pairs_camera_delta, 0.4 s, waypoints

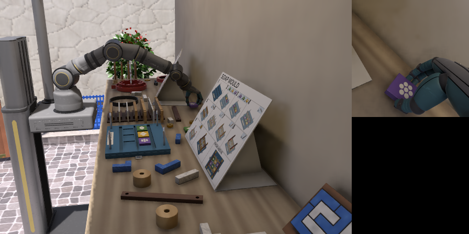R 89 -71 1668, -5 88 47, 95 -10 29, 37, tips 13 15 104, 18 64 105, 3 64 105. Base. Camera 490, 0 -95 -32

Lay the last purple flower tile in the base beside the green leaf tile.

position x=-38 y=-47 z=-69 rotation rx=-0.1 ry=+1.1 rz=+0.4 grip=-15 thumb thumb_x=+1 thumb_y=+17 thumb_z=-3 index index_x=-1 index_y=-12 index_z=-2 middle middle_x=+0 middle_y=-7 middle_z=-1 | base forward=+0 left=+0 turn_left=+0.0
